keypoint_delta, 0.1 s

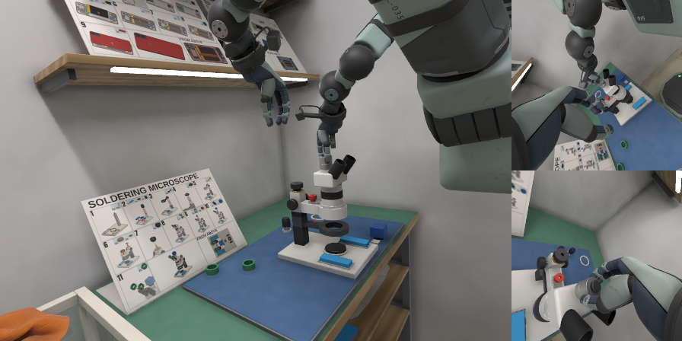R 176 123 770, -1 100 1, 6 -1 100, 28, tips 12 19 104, 20 59 106, 4 59 106, -8 36 47. L 41 6 594, 1 100 0, -59 1 -81, 30, tips 12 -18 105, 20 -60 105, 5 -61 105, -9 -34 55. Base. Camera 420, -2 18 98, 99 11 0

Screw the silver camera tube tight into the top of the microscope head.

R499499499504501494500501503t500499500i500501500m500501500r500500500 L500500500498500496503500503t500500500i500500500m500500500r500500500 B500500500
